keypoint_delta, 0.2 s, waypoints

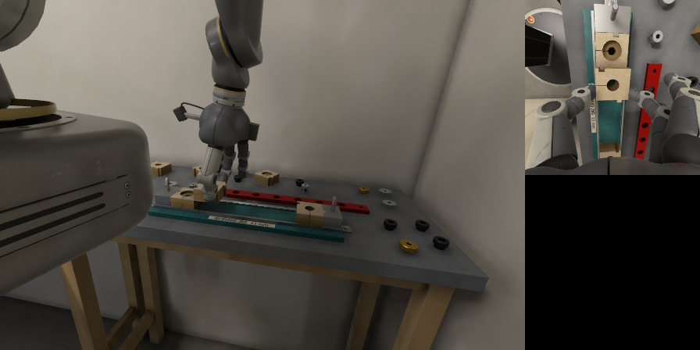R -87 199 480, -14 98 12, 19 -9 98, 49, tips 0 -38 175, 30 94 176, 0 35 177, -30 95 176. Base. Camera 268, 2 33 94, 100 -5 0

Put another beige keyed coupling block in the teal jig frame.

R500502500504499515498502486t500526492i500500500m500462486r500500500 B500500500
